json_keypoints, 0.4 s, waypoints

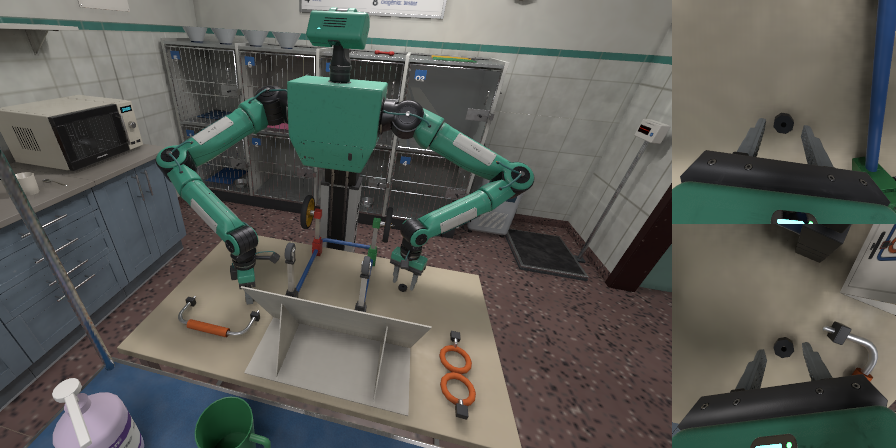R 548 -154 34, 0 0 -100, 87 49 0, 53. L 350 333 33, 1 0 -100, -36 -93 0, 53. Base. Camera 1204 250 761, -84 -17 -52, -23 97 5
{"right": {"points": [548.0, -154.0, 153.7, 516.1, -171.8, 33.6, 579.6, -135.6, 33.7]}, "left": {"points": [349.5, 332.6, 153.4, 336.9, 298.9, 33.2, 363.4, 367.1, 33.6]}, "base": [0.0, 0.0, 0.000]}

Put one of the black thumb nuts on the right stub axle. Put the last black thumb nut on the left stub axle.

{"right": {"points": [547.4, -154.6, 134.3, 515.6, -172.2, 14.2, 579.1, -136.0, 14.3]}, "left": {"points": [350.1, 333.8, 134.8, 337.5, 300.0, 14.7, 364.0, 368.1, 15.0]}, "base": [-0.1, 0.1, 0.000]}
